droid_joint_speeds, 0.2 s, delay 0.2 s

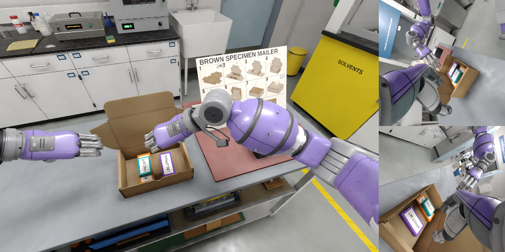R joints 60 41 -49 112 68 -58 -57, 480 -52 140, 49 10 -87, -14 99 3, 57, tips 15 11 124, 21 83 125, 4 83 126, -12 83 122. L joints 92 67 -84 107 113 -40 -86, 488 174 172, 47 -14 -87, 16 98 -7, 58, tips 15 -10 124, 21 -83 125, 4 -83 125, -13 -83 122. Torso joints 470. Base. Head -17 46. Camera 144 -25 560, 67 -21 -72, -30 -96 0

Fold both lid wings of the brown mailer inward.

[0.45, 0.00, 0.26, -0.89, 0.96, -0.76, -1.07, 0.40, 0.000, 0.000, 0.000, 0.000, 0.000, 0.000, 0.000, 0.000, 0.000, 0.000, 0.000, 0.000, 0.08, -0.38, 0.19, -0.56, 0.32, -0.53, -0.45, 0.40, 0.000, 0.000, 0.000, 0.000, 0.000, 0.000, 0.000, 0.000, 0.000, 0.000, 0.000, 0.000, 0.000, 0.000, 0.000, 0.00, 0.00, 0.00]
